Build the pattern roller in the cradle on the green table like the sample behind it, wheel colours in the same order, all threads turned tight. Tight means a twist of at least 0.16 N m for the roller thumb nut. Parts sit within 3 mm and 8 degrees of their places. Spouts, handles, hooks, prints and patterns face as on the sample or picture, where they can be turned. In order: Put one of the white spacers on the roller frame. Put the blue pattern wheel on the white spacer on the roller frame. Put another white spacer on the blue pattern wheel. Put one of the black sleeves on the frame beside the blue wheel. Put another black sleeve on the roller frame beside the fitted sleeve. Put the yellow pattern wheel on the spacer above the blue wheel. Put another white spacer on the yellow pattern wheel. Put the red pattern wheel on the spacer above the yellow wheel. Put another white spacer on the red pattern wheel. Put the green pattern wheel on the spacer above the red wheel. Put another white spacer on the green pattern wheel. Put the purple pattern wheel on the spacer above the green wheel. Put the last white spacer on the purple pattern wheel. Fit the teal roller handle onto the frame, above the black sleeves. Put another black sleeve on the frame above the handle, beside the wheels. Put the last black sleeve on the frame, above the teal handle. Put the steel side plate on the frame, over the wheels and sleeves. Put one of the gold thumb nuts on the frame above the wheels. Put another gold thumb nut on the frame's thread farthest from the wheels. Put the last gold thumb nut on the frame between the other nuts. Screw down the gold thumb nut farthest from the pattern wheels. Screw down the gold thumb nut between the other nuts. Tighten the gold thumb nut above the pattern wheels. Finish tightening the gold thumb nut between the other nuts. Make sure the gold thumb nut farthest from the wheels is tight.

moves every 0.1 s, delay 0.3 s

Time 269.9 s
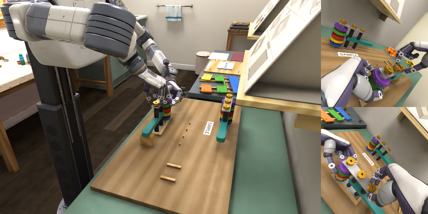C528 R496599455500600500600500496025t515526624i524566625m506567625r491540566l479539560e474520379 L506613480446534423418500558032t515486624i515423625m506455563r490457556l478458551e476565596

Ri499500500m500495500
Rt501510498i499496498m500496498r499501499l500500499
Rt502520495i498492497m500493497r500500497l501500497
Rt502524493i498489496m500491495
R500500500500502500500t502522493r500500497 Lt498483497i502516497
R500500500500516500500t502523493i498488496m499488495r500500497l501500498
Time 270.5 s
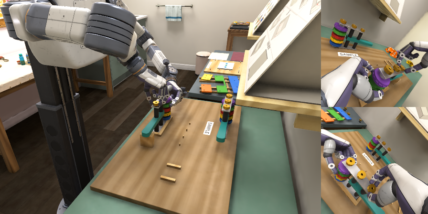C528 R496599455500600500600500496019t515526624i523561625m506561626r490540566l478539560e474520379 L506613480446534423418500558033t515486624i515424625m506455563r490457556l478458551e476565596

R500500500500533500500t502523492i498487496l500500498e514521523
R500500500500543500500t503524492r500500497l500500498
R500500499500544500500i498487495m500488494r500500497l500500498e514525531 Lt499482498i502518497
R500500499500530500500t506525491m500487494l500501498
R499500499499514500500t508527490i497487495r500501498l500501498
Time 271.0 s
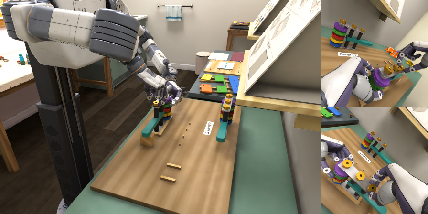C528 R496599455500600500597500475015t513529624i524559625m505561625r490540561l479539556e476524383 L506613480446534423418500558032t514486624i515423625m506455563r490457556l478458551e476565596

Rt509529489i497487495m500486493l500501498 Li501517497
R500500499t509531487i497486494m500485492r499501498
Rt509530488i497485494l500501499 Lt500484497i501516497
Rt516529488i497487495r499501499l500501499 Lt500485498
Li501515498
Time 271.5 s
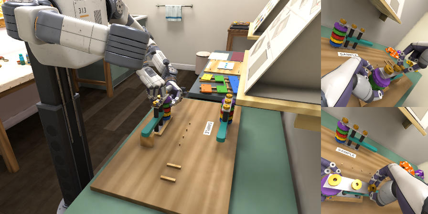C528 R496599455500600500577500437015t512530624i524559625m506561625r491540558l479540553e480531392 L506613480446534423418500558032t514486625i516423625m506455563r490457556l478458551e476565596

Lt500483498i501516497
Rt511529488m499485493 Li501517497
Ri496485494m499487494
Rt507528489
Rt506528489i496484494
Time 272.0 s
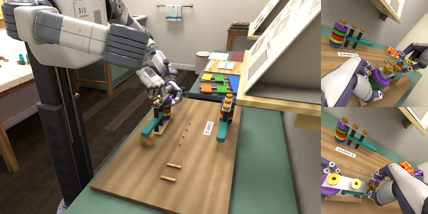C528 R496599455500600500578500437015t520530624i525560626m506560625r490541557l478541551e480531391 L506613480446534423418500558032t515486624i516423625m506455563r490457556l478458551e476565596

Lt499485498i501516497
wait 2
Rt507516495i498491497m500493497
Rt501501500i500499500m500499500
Rt500498500i500502500m500502500
Rt500497500i500504500m500504500 Lt500485498i502515498
Rt499494500i500509500m500508500r500500502l500499501
Rt496495500i500508500m501509500r500500504
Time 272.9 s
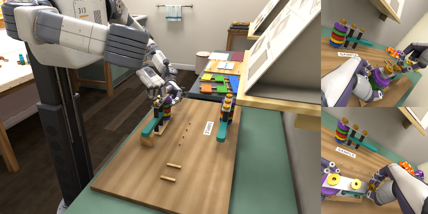C528 R496599455500600500578499437017t522528625i524561626m505560625r490541557l478541551e480531391 L506613480446534423418500558032t515486624i515423625m506455563r490457556l478458551e476565596

Rt495498500i500505500m501506500r500499503l501498505
Rt495501500m501502500r500499506l501499504
R500500500500492500500
R500500500500475500500i500499500r500500504l500500502
R500500499500461500500t499501500l500500502e488475472
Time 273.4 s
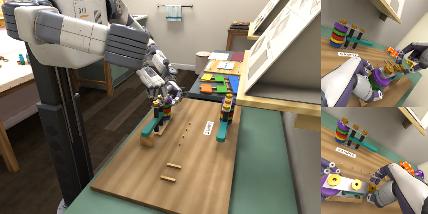C528 R496599455500600500577500437031t518523624i524569626m506569625r490541560l478540553e480531391 L506613480446534423418500558032t515486624i516423626m506455563r490457556l478458551e476565596

R500500499500455500500r500500502
R500500499500462500500l500500502
R500500500501478500500
R500500501
Rl501500501
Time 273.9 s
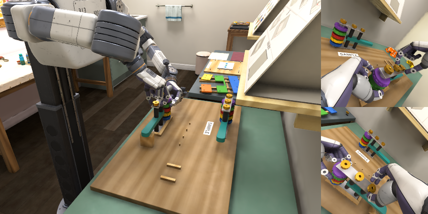C528 R496599455500600499597500478029t515525625i524569626m506569625r490540565l478539558e476523383 L506613480446534423418500558032t515486624i516423626m506455563r490457556l478458551e476565596

hold
hold
hold
R501500500
Rt500505500i500494500m500496500
Rm500495500
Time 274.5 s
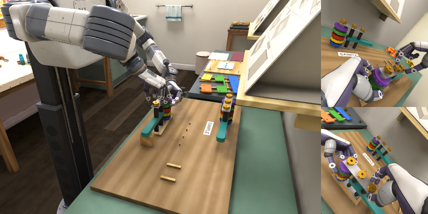C528 R496599455500600500600500497029t515525625i524569626m506569625r490540566l479539559e473521378 L506613481446534423418500558032t515486624i516423626m506455563r490457556l478458551e476565596

R500500500t500505500i500493500
Rt500500499i500493499m500495500
Ri500493499m500495500 Lt501485498i500516497
Ri500499499m500495500
Rm500495500
Rt500505499i499497499m500498499
